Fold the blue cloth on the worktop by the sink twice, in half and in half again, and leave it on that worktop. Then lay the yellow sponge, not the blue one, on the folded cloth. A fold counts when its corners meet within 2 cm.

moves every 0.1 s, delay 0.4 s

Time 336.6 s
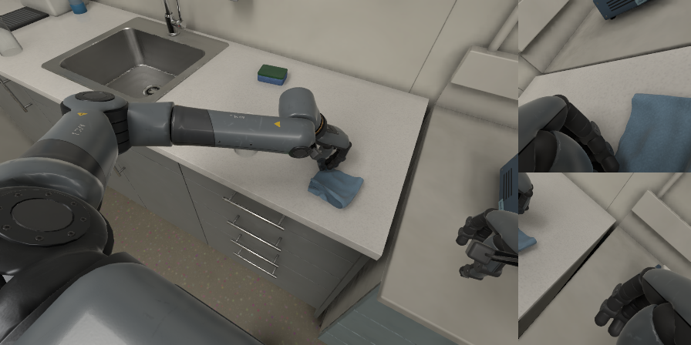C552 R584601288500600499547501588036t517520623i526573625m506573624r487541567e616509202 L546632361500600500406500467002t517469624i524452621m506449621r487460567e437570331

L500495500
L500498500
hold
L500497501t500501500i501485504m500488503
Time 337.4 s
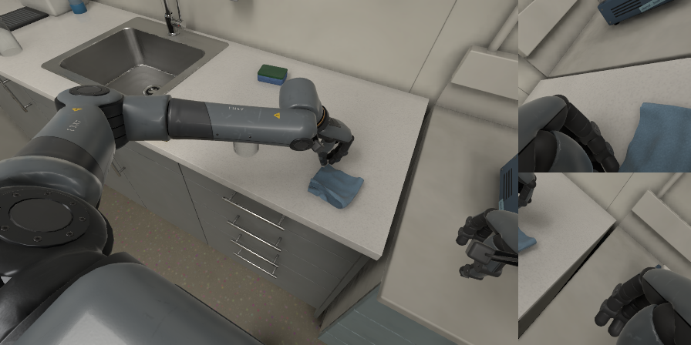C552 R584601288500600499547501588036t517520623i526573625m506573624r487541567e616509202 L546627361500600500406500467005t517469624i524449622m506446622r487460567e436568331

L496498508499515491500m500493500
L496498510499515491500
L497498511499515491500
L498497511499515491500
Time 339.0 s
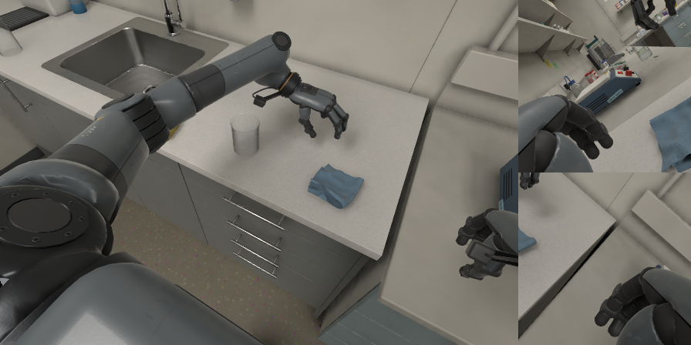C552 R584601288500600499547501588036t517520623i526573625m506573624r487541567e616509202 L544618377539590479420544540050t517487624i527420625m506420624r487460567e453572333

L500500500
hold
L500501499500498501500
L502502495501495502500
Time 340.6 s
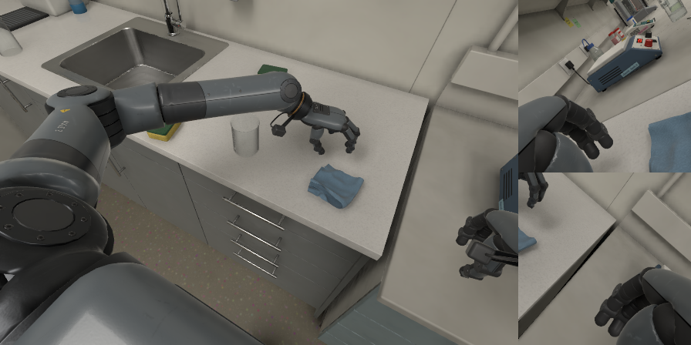C552 R584601288500600499547501588036t517520623i526573625m506573624r487541567e616509202 L549622364531595498405531506050t517487624i527420625m506420624r487460567e434566331

hold
hold
L499501501
L498502502
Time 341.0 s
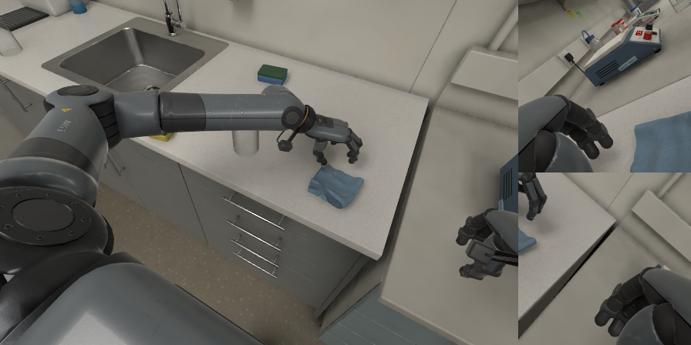C552 R584601288500600499547501588036t517520623i526573625m506573624r487541567e616509202 L551627360530595498405531504050t517487624i527420625m506420624r487460567e433567330

L498503503
L498504503
L499503502
L500502500
hold
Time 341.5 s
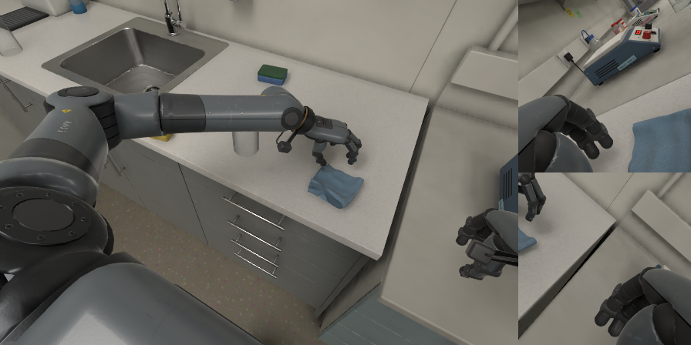C552 R584601288500600499547501588036t517520623i526573625m506573624r487541567e616509202 L550627361531595498405531504050t517487624i527420625m506420624r487460567e433568330

hold
L500500500
hold
hold
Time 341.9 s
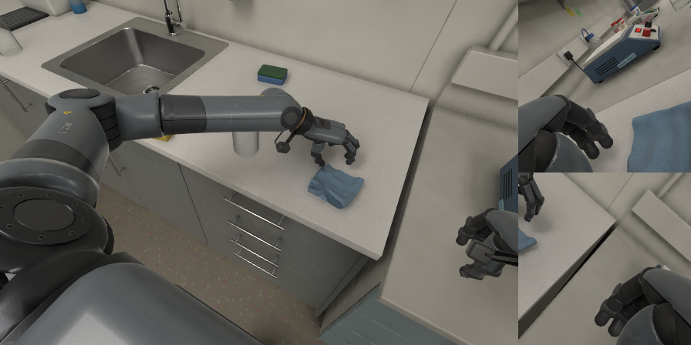C552 R584601288500600499547501588036t517520623i526573625m506573624r487541567e616509202 L550629361531595498405531504050t517487624i527420625m506420624r487460567e433568330

L500501500
hold
L500502500
L500502500
L500502500
L500502500
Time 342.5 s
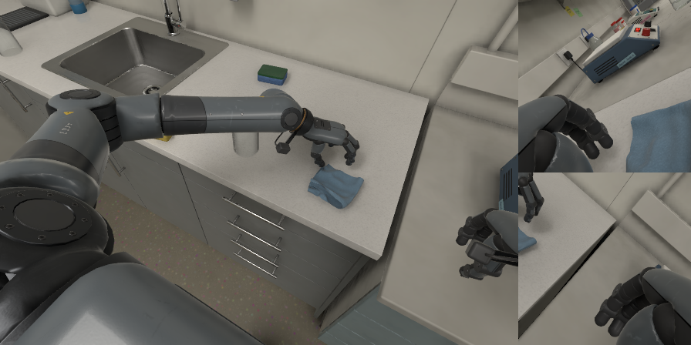C552 R584601288500600499547501588036t517520623i526573625m506573624r487541567e616509202 L550629362531595498405531504050t517487624i527420625m506420624r487460567e434569330

L500500500
hold
hold
hold
hold
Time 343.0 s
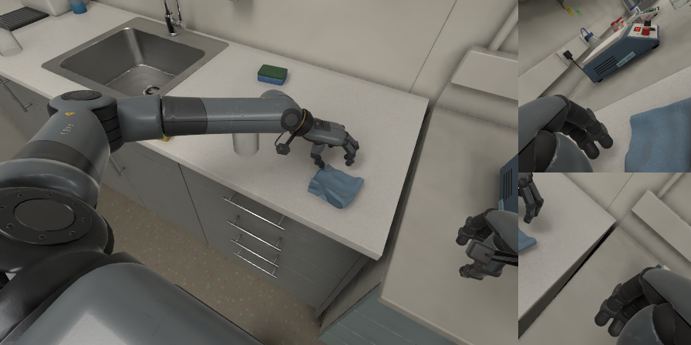C552 R584601288500600499547501588036t517520623i526573625m506573624r487541567e616509202 L550630362530595498405530504049t517486624i527420625m506420624r487460567e434569330

hold
hold
L501501499
hold
L501502499
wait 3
L502502499
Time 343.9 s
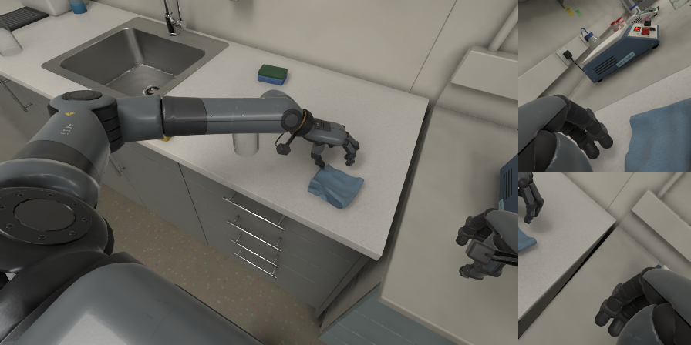C552 R584601288500600499547501588036t517520623i526573625m506573624r487541567e617509202 L550630362530595499405530504050t517487624i527420625m506420624r487460567e434569330

L503501499
L503501499
L503502499
L503501498
L503501498
L504501499
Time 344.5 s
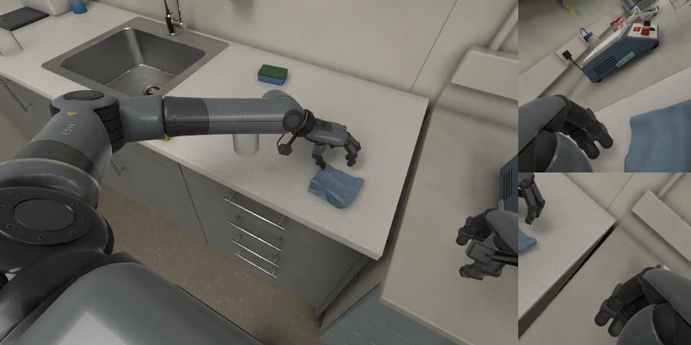C552 R584601288500600499547501588036t517520623i526573625m506573624r487541567e617509202 L551630361530595498405530504050t517487624i527420625m506420624r487460567e435569330

L503501499
L503501499
L503501499
L502501499
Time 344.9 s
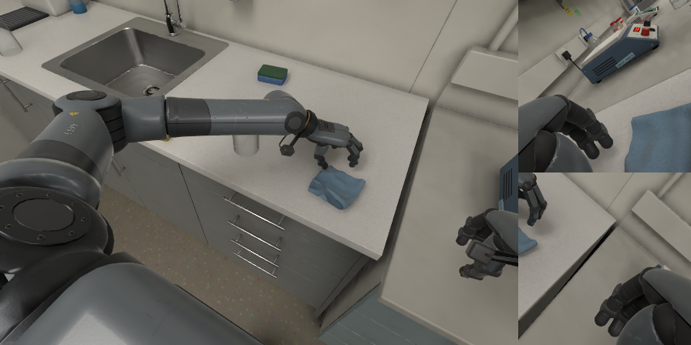C552 R584601288500600499547501588036t517520623i526573625m506573624r487541567e617509202 L552630361530595498405530504050t517487624i527420625m506420624r487460567e436569330

hold
hold
L501490501
L502479503501500499500
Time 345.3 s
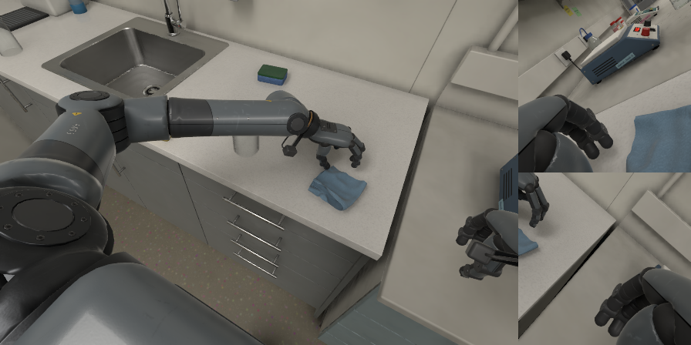C552 R584601288500600499547501588036t517520623i526573625m506573624r487541567e617509202 L553630360530595499405530504050t517487624i527420625m506420624r487460567e436570331

L503477506503503497500
L504484508505507495500
L504491511507510493500
L504497513508512492500
L504500513509513491500
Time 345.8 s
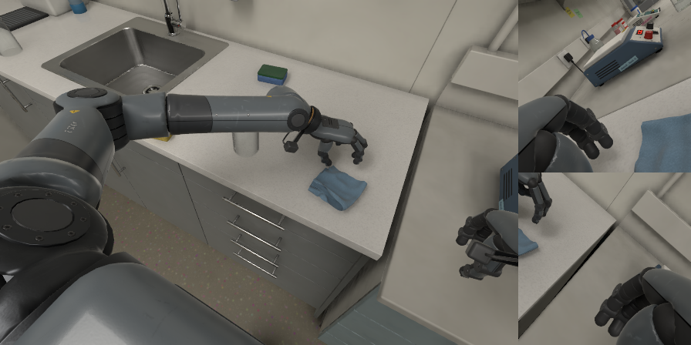C552 R584601288500600499547501588036t517520623i526573625m506573624r487541567e616509202 L554624361531595500405531505050t517487624i527420625m506420624r487460567e436568331

L504500513510513491500
L504500513510512491500
L505499513509513491500
L505500513509513492500
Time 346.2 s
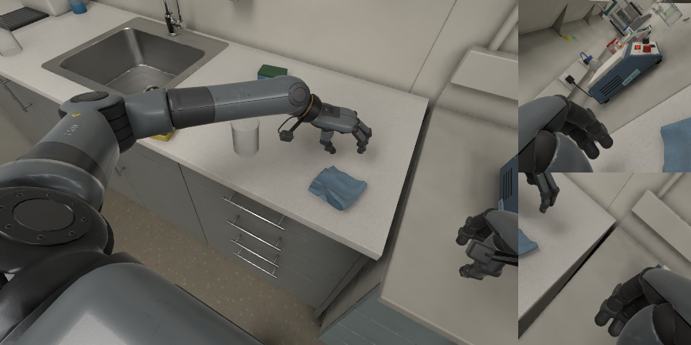C552 R584601288500600499547501588036t517520623i526573625m506573624r487541567e616509202 L556621366542591504411540523050t517487624i527420625m506420624r487460567e439573330

L505500514510513492500
L504500514510513491500
L504500513509512491500
L504500512509511492500
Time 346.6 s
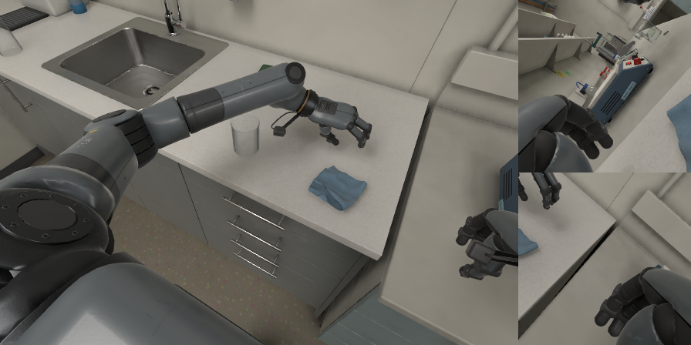C552 R584601288500600499547501588036t517520623i526573625m506573624r487541567e617509202 L559620372555583506425547546050t517487624i527420625m506420624r487460567e448580329

L504500512508510493500
L504500510506508495500
L503500506505506496500
L501500503503503498500
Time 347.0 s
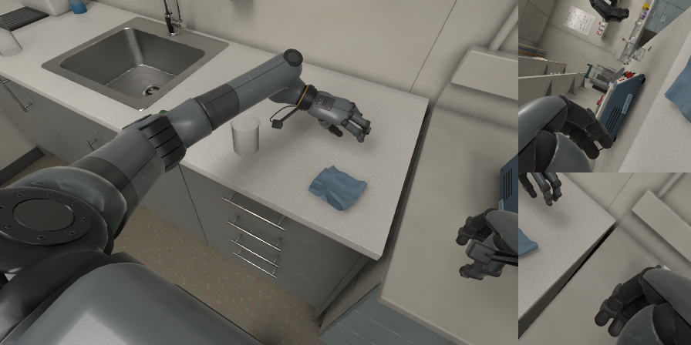C552 R584601288500600499547501588036t517520623i526573625m506573624r487541567e616509202 L561620378568573506442548566050t517487624i527420625m506420624r487460567e460580329

hold
hold
hold
L499502495499502503500
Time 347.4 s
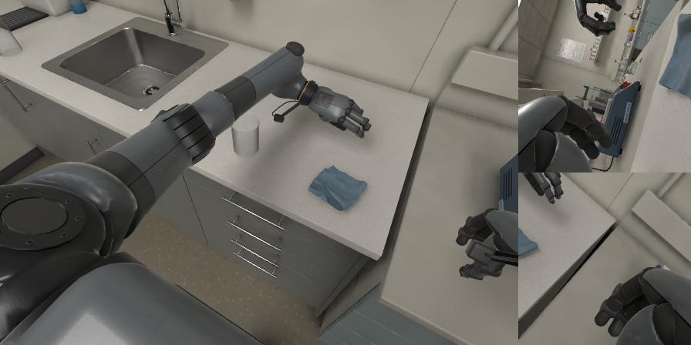C552 R584601288500600499547501588036t517520623i526573625m506573624r487541567e616509202 L563620381574567504454546576050t517487624i527420625m506420624r487460567e470576330

L498505490499504505500
L498506486498505507500
L497507483498505509500
L498506485498505508500
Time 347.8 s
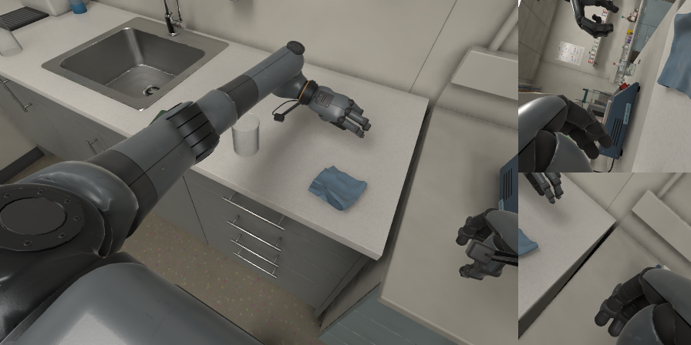C552 R584601288500600499547501588036t517520623i526573625m506573624r487541567e617509202 L563620381574568503454546576050t517487624i527420625m506420624r487460567e470576330

L498504490498503505500
L500502495499502503500
L500501499500501501500
hold
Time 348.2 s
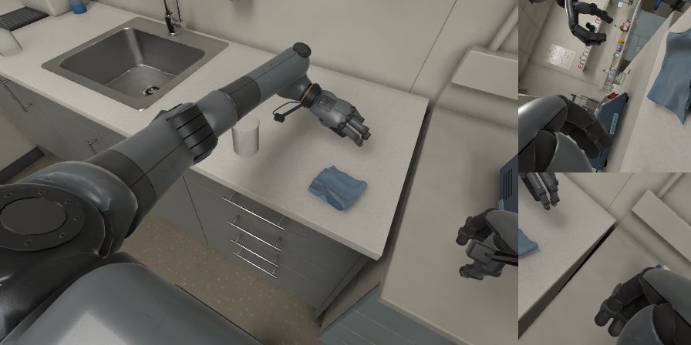C552 R584601288500600499547501588036t517520623i526573625m506573624r487541567e616509202 L561623374565576496455543578050t517487624i527420625m506420624r487460567e469576330

hold
hold
hold
L500499499
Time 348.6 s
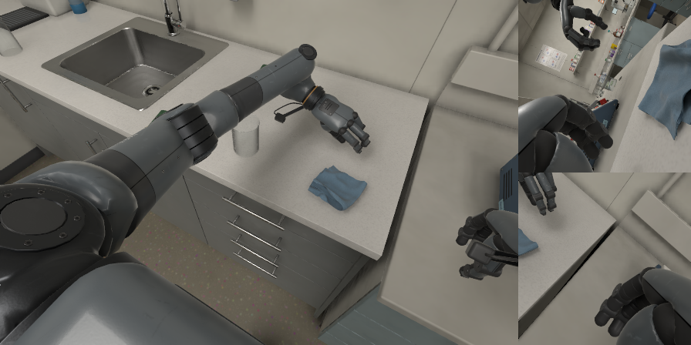C552 R584601288500600499547501588036t517520623i526573625m506573624r487541567e616509202 L561624372562578494455542579050t517487624i527420625m506420624r487460567e470576330

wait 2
L498499498499496502500t500496500i500503500m500503500e486501502
L496498497499492505500t500491500i499508500m500508500
L493498495499489508500t500487500i499512500m500512500
L493497493498486509500t500489500i499512500m500512500
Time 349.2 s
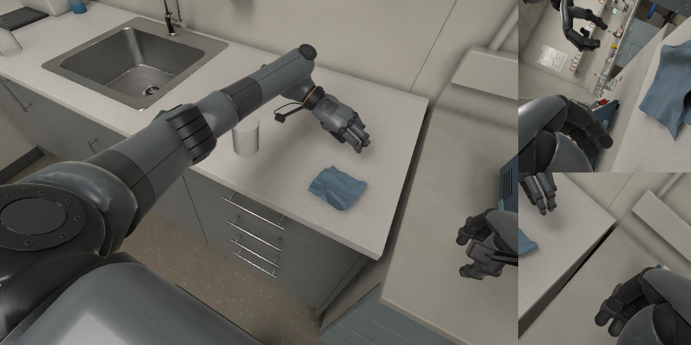C552 R584601288500600499547501588036t517520623i526573625m506573624r487541567e616509202 L561624372562578494455542579050t517487624i527420625m506420624r487460567e469576330

L493498492498485510500t500490500i499511500m500511500
L493498493498486510500t500498499i500502499m500502499r500500499
L494498493498486509500t501489497i500506498m500505498r500500497
L494497493498485509500t500498500i500502500m500502500r500500499
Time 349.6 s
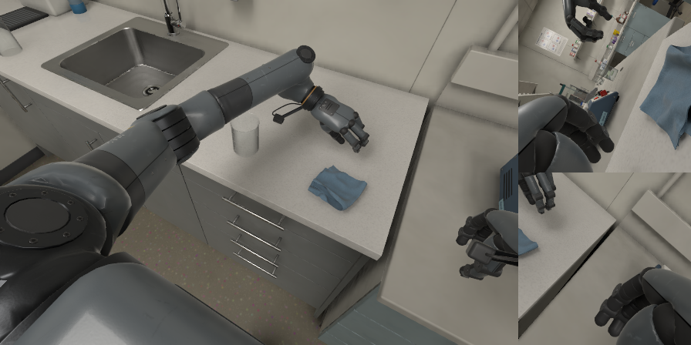C552 R584601288500600499547501588036t517520623i526573625m506573624r487541567e616509202 L559623371555583501441538571030t517477624i526430625m506430625r487460567e456578331

L494498493498485510500r500500501
L494499494498485510500t500501500i500499500e486482504
L495500494498486510500t501488496i500506498m500506498r500500498
L495501493497486510500t500499500i500501500m500501500r500500501
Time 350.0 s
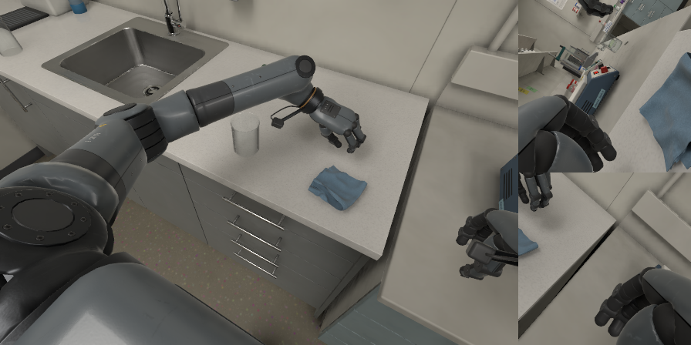C552 R584601288500600499547501588036t517520623i526573625m506573624r487541567e616509202 L555623368541591509422530555013t517467622i525438624m506437623r487460565e445574331

L495504491495486510500t500494499i500503500m500503499r500500499
L495507491494487510500t501491497i500505499m500504498r500500497
L496508492495488509500t499505502i500498501m500497501r500500501
L497508493495489508500r500500502
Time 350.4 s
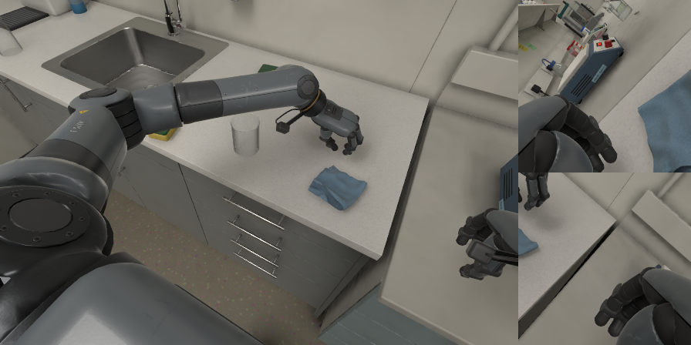C552 R584601288500600499547501588036t517520623i526573625m506573624r487541567e617509202 L552623366523596513408517535005t518462621i525441623m506441623r487460565e440567332

L497507494496491507500
L498505496497493505500t500504501
L499503497
hold
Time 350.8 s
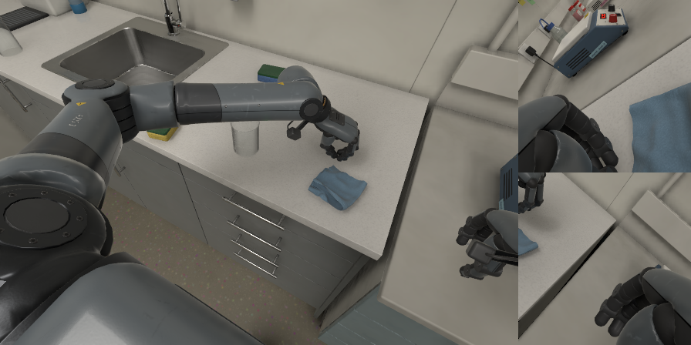C552 R584601288500600499547501588036t517520623i526573625m506573624r487541567e616509202 L550626362507599509401505515003t517461622i525442624m506441623r487460565e440566333

L500500500500500500500
hold
hold
L500501499500501500500
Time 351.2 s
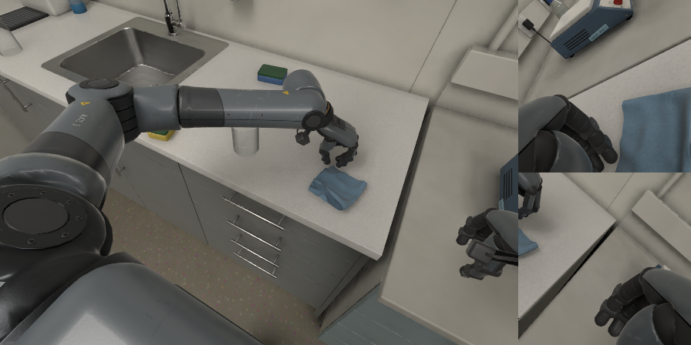C552 R584601288500600499547501588036t517520623i526573625m506573624r487541567e616509202 L549628360500600505400500507013t517468624i525439625m506438624r487460567e441566333

L499503498500502499500
L498506499500502499500
L499506499500502499500
L500506499
L500504500
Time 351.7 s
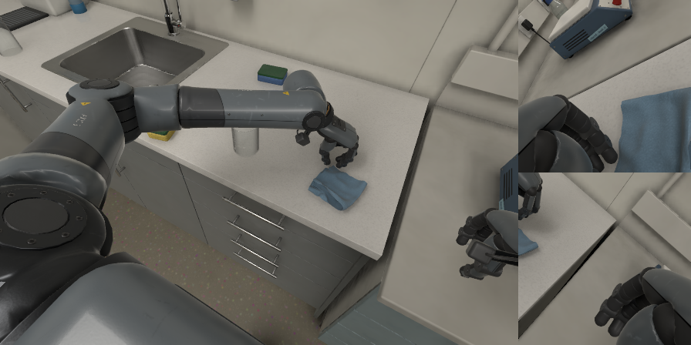C552 R584601288500600499547501588036t517520623i526573625m506573624r487541567e616509202 L548628360500600505400500508013t517468624i525439625m506438624r487460567e441566333

hold
hold
hold
L500501499
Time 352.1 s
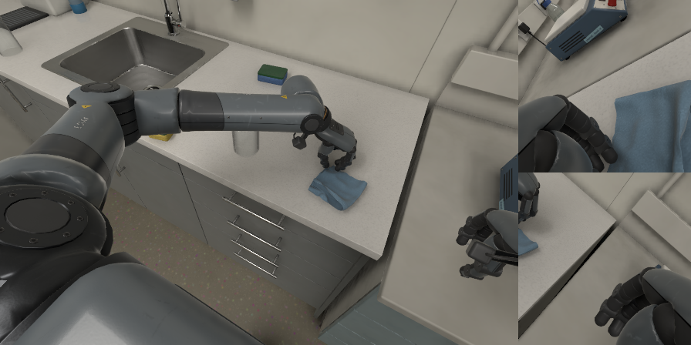C552 R584601288500600499547501588036t517520623i526573625m506573624r487541567e616509202 L548631360501600505401501510013t517468624i525439625m506438624r487460567e441567333

L500502499
L500503500
L500503500
L500503500
L499503500i500499500
L499500500
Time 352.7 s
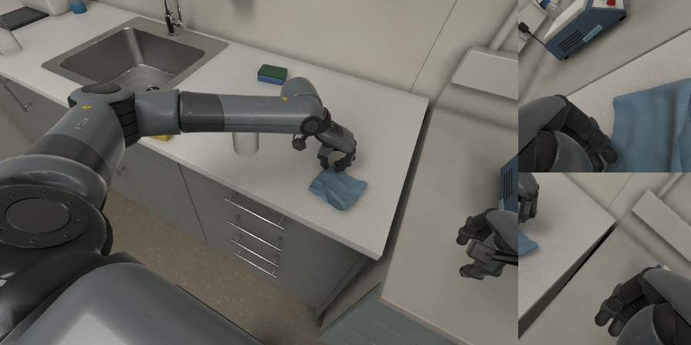C552 R584601288500600499547501588036t517520623i526573625m506573624r487541567e616509202 L548632359501600505401501510013t517468624i525439625m506438624r487460567e441568332

hold
Li500499500
L500500500
hold
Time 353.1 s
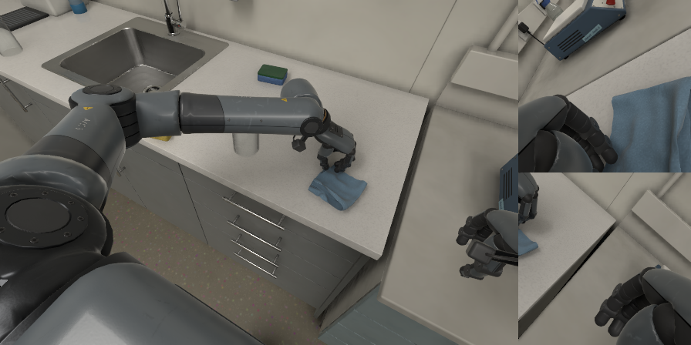C552 R584601288500600499547501588036t517520623i526573625m506573624r487541567e616509202 L548632359502600505401501510013t517468624i525439625m506438624r487460567e441568333

hold
L500498500
L500497501
L500497502499499497500
L500498503499499494500
hold
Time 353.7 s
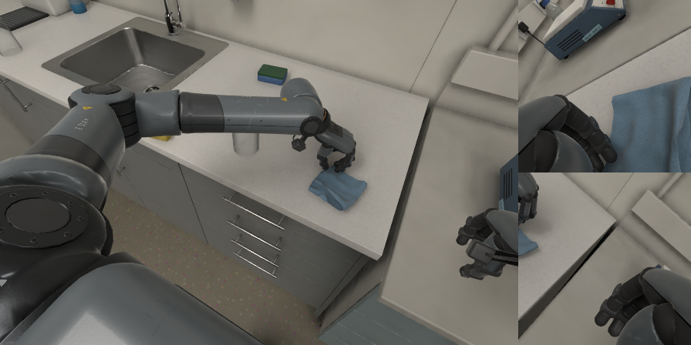C552 R584601288500600499547501588036t517520623i526573625m506573624r487541567e616509202 L548632359501600505401501510013t517468624i525438624m506438624r487460567e441568332

L500502500500500498500
hold
L500501500
hold
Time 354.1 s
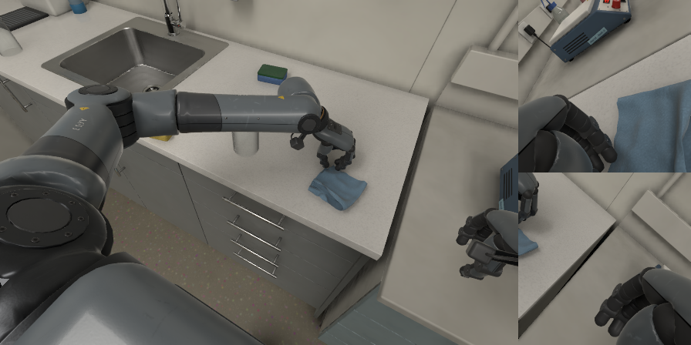C552 R584601288500600499547501588036t517520623i526573625m506573624r487541567e616509202 L548631360506600504401506509013t517468624i525438624m506438624r487460567e439568332

hold
hold
hold
L500501500
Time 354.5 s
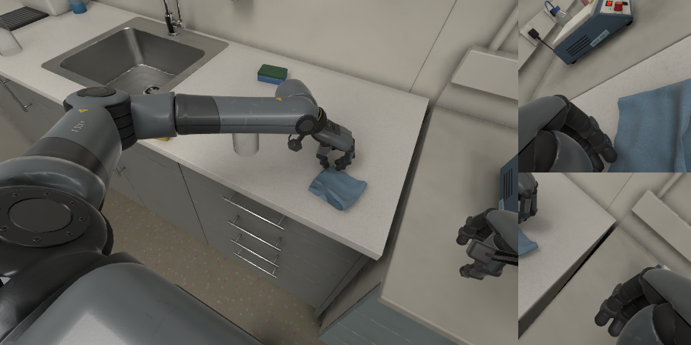C552 R584601288500600499547501588036t517520623i526573625m506573624r487541567e616509202 L548631360508600504401507509013t517468624i525438624m506438624r487460567e439569332

L500502500
L500503500
L500503500
L500503500
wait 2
L500504500
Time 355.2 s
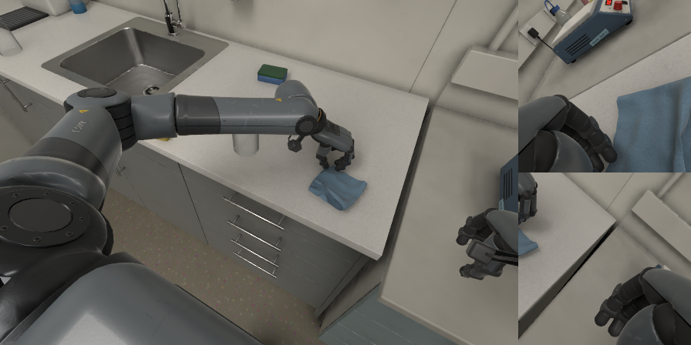C552 R584601288500600499547501588036t517520623i526573625m506573624r487541567e616509202 L548632360508600504401507509013t517468624i525438624m506438624r487460567e439569332

hold
L500503500
hold
hold
L501504500501500502500
L501504499503500505500
L501504499503500505500
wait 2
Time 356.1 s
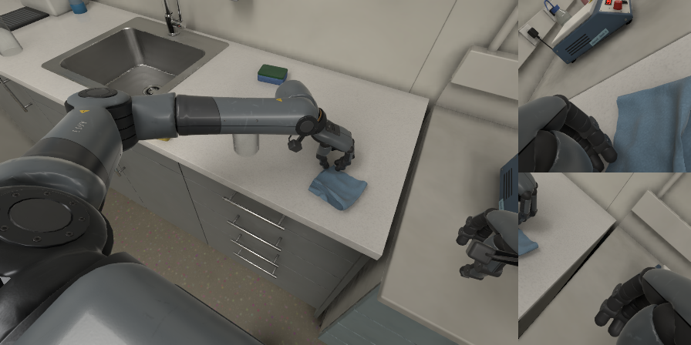C552 R584601288500600499547501588036t517520623i526573625m506573624r487541567e617509202 L549632361507600505401507509013t517468624i525438624m506438624r487460567e440569332

Lt500499499
L499504500
hold
Li500500501
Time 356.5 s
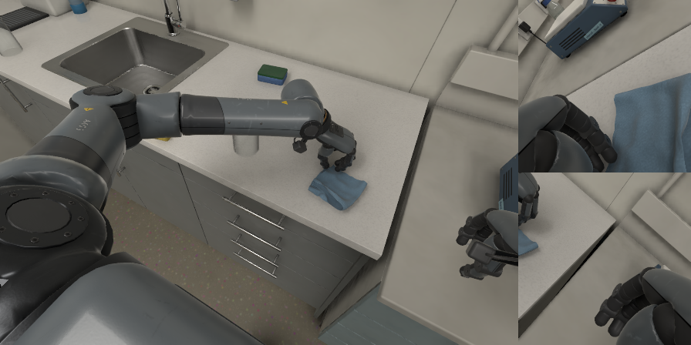C552 R584601288500600499547501588036t517520623i526573625m506573624r487541567e616509202 L549632360502600508400501509013t517469624i525439624m506438624r487460567e441569333

Lt500499500m500501500
Lt500495499i500502500m500503499r500500498
Lt501492498i500503498m500505498r500500497
Lt500502501i500498500m500499500r500500501
Lr500500502
L499503500
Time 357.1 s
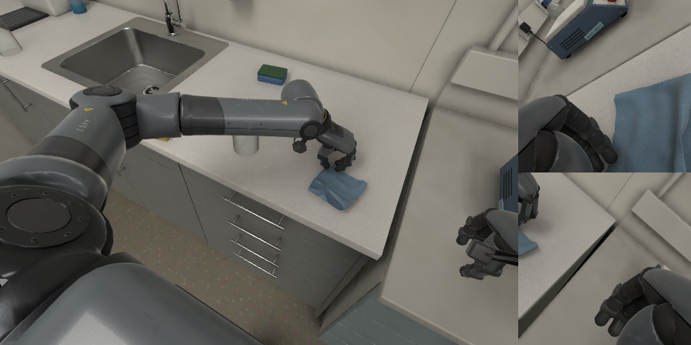C552 R584601288500600499547501588036t517520623i526573625m506573624r487541567e616509202 L549632360502600508400502509011t517467623i525440625m506439624r487460567e441569332

Lt499504501i500496502
Lt499504501i500496501
L500503500501500504500t499504501i500496501
L501502499503499509500t500504501i500495501
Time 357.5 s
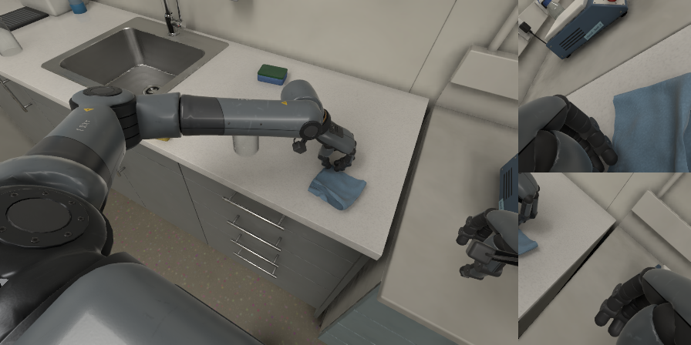C552 R584601288500600499547501588036t517520623i526573625m506573624r487541567e617509202 L549632360502600508400502509009t517465623i525440624m506439624r487460567e441569332

L502502499505498512500t500502500
L502502498506496512500t500499499
L501503498505492509500
L500503499502489505500t500499500
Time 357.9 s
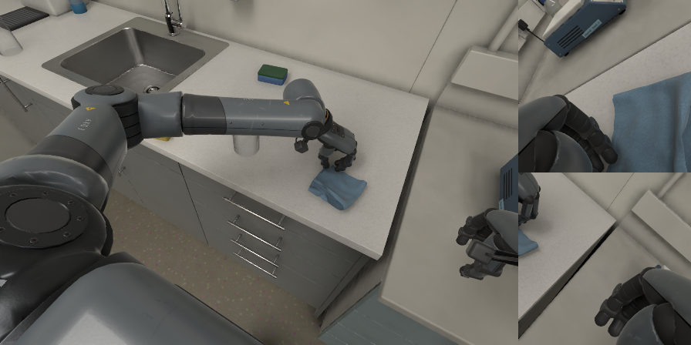C552 R584601288500600499547501588036t517520623i526573625m506573624r487541567e617509202 L549632360496599510400495509014t516469624i525439624m506439624r487460567e443568333

L499503499500490502500
hold
hold
Li500496502
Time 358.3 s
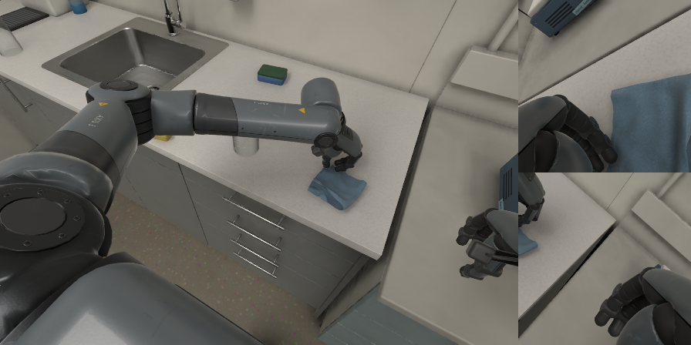C552 R584601288500600499547501588036t517520623i526573625m506573624r487541567e616509202 L549631360483597515402483497013t517468623i525439624m506438624r487460567e447567334

hold
Li500495502
hold
Lt500503500i500498499m500496500
Li500496500
Li501495500
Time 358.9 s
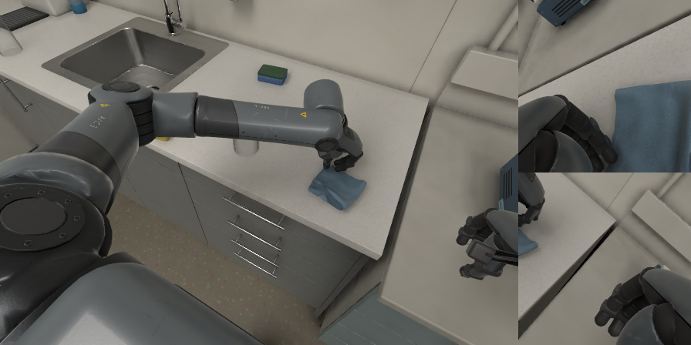C552 R584601288500600499547501588036t517520623i526573625m506573624r487541567e617509202 L549631360482597514402483493013t516468624i525439625m506438624r487460567e448568334

hold
Lt500501500i501494502
Li500495502
Li500497502
Li500498501
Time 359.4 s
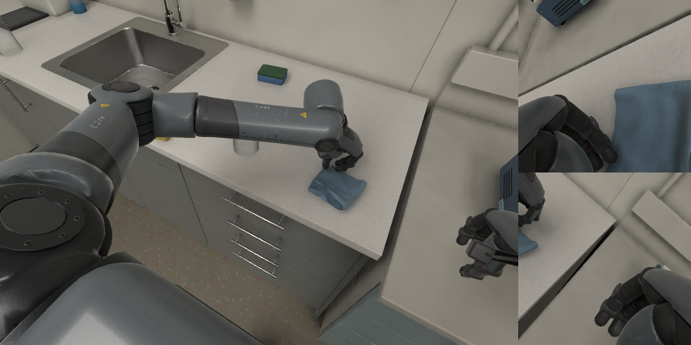C552 R584601288500600499547501588036t517520623i526573625m506573624r487541567e617509202 L549632360482597514402482493018t516471624i525438624m506435624r487460567e448568334

hold
Li500497501
Li500496501
Li500495502
Li500494502
L498504500500499498500
L497505501499499493500i501493501
L497505501498500490500i501494500
L497504501498501490500i501495500
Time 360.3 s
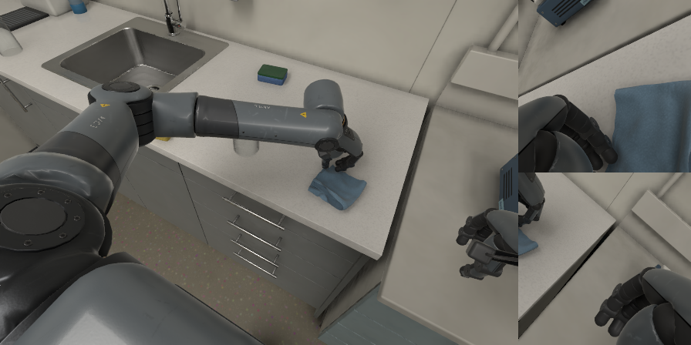C552 R584601288500600499547501588036t517520623i526573625m506573624r487541567e617509202 L549631360482597514402483493018t516472624i525439625m506435624r487460567e448568334

L498504500498501492500
L499503500498501494500i500499500
L499503500499501495500i500501500
L499503500500500496500
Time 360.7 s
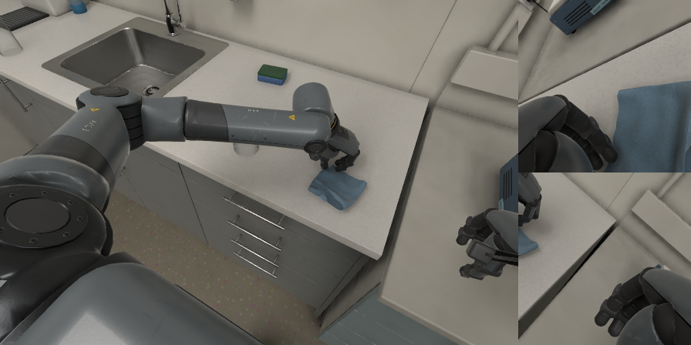C552 R584601288500600499547501588036t517520623i526573625m506573624r487541567e617509202 L549632360495599512400496493019t516472624i525437624m506435624r487460567e441570332

L499503500500500498500
L499504500500500499500
L499504500500500499500i500501500
Lt500499499
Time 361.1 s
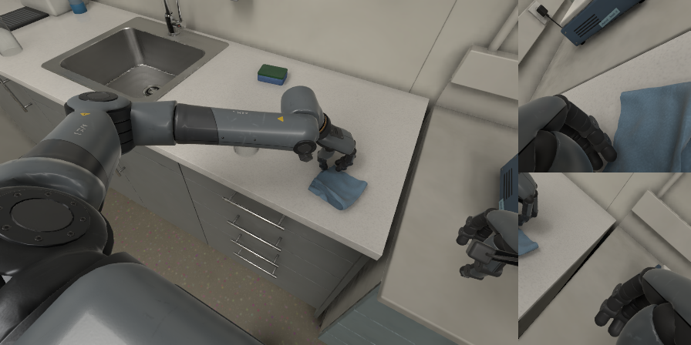C552 R584601288500600499547501588036t517520623i526573625m506573624r487541567e616509202 L548632360503599511400504494019t516472624i525437624m506435624r487460567e438571331

hold
hold
Lt501499500
Lt501499501
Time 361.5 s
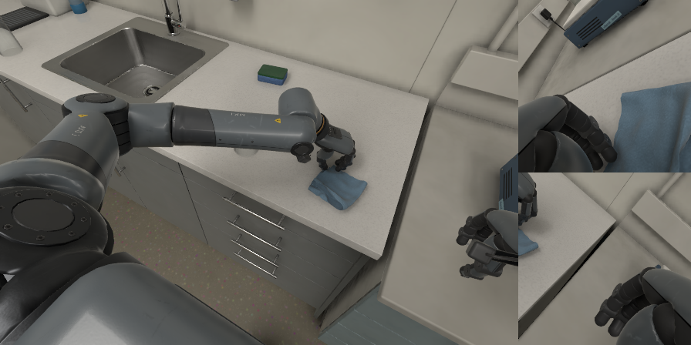C552 R584601288500600499547501588036t517520623i526573625m506573624r487541567e617509202 L548632360504599511400505494019t516472623i525438624m506435624r487460567e437571331

Lt501498502
hold
L500505501499501502500
hold
Lt500500499
Lt500502498
Lt500503497
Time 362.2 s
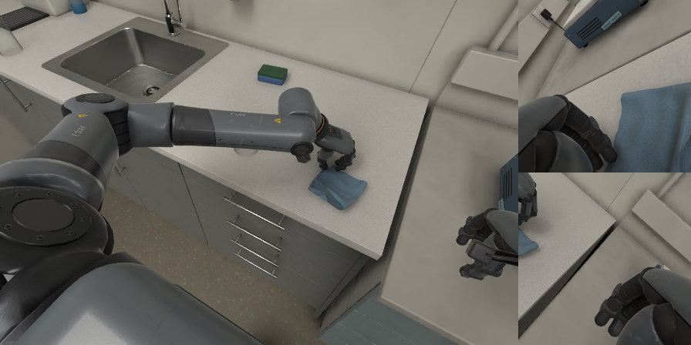C552 R584601288500600499547501588036t517520623i526573625m506573624r487541567e617509202 L548632360504599511400505494018t516471625i525438624m506435624r487460567e438570331

Lt500503497
L499505500
Lt500500501i500499501
Lt500498502
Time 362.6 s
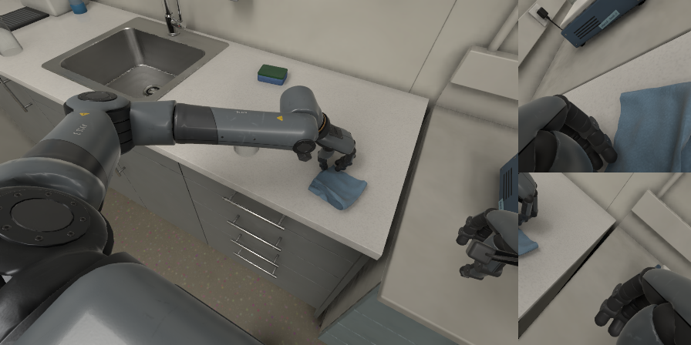C552 R584601288500600499547501588036t517520623i526573625m506573624r487541567e617509202 L548632360503599511400503495019t516472623i525439624m506435624r487460567e438570331

L500500501500500500500
Lt500497501i500497501
Lt500498501i500499500
Lt500499501
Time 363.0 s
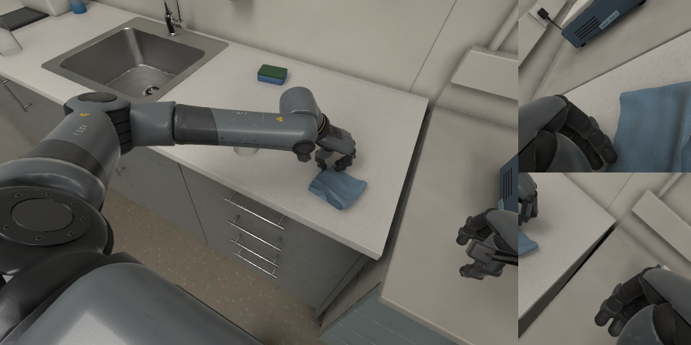C552 R584601288500600499547501588036t517520623i526573625m506573624r487541567e616509202 L549632360503599511400504495020t516474622i525440624m506435624r487460567e438571331

hold
L500502500
L500503500500500501500t500501499
hold
